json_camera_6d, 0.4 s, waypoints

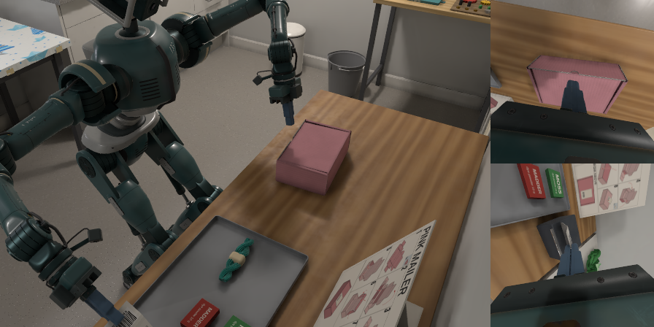R -237 282 807, 72 69 6, 50 -47 -73, 0. L 136 -129 1345, 17 90 41, 59 -43 69, 0. Base. Camera 1682, 0 -78 -63
{"right": {"position": [-0.237, 0.282, 0.807], "rotation": [0.473, -0.554, 0.685, 0.503, -0.468, -0.727], "gripper": 0.000}, "left": {"position": [0.136, -0.129, 1.345], "rotation": [-0.790, -0.125, 0.600, 0.589, -0.426, 0.687], "gripper": 0.000}, "base": [0.000, 0.000, 0.000]}

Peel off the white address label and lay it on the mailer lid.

{"right": {"position": [-0.156, 0.195, 0.900], "rotation": [0.465, -0.555, 0.690, 0.513, -0.466, -0.721], "gripper": 0.000}, "left": {"position": [0.136, -0.129, 1.345], "rotation": [-0.791, -0.125, 0.599, 0.588, -0.427, 0.687], "gripper": 0.000}, "base": [0.000, 0.000, 0.000]}
